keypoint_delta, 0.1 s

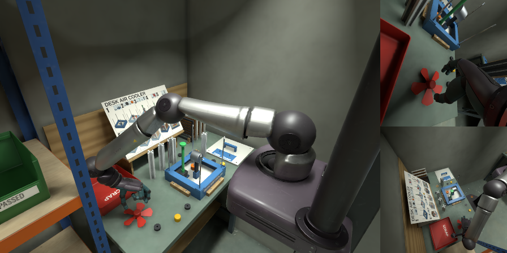R -217 659 597, 13 97 -21, 87 -1 49, 65, tips 15 7 124, 24 87 126, 6 87 125, -10 41 65, -22 39 59. Base. Camera 735, 0 46 89, 100 -1 0

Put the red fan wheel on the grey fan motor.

R500510502503498497496500492t500500500i500500500m500500500r500500499l500500500
